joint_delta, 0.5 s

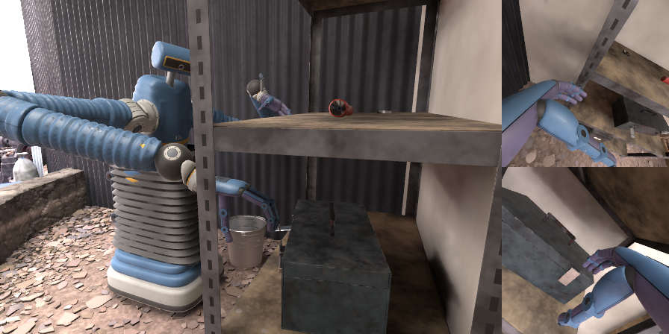R joints -25 98 30 107 51 -20 47, 779 -596 177, 39 5 -92, 91 10 40, 100, tips 15 -16 141, 23 98 143, 6 99 142, -10 100 137. L joints 77 46 -34 142 58 -92 133, 601 91 420, 28 -83 -48, -82 -46 32, 116, tips 15 27 139, 23 -111 142, 6 -111 142, -11 -111 137. Torso joints 122. Camera 1030 -1158 454, -39 90 -20, 92 40 -1

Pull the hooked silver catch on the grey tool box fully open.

R441531531484432516583501t500500500i500500500m500500500r500500500
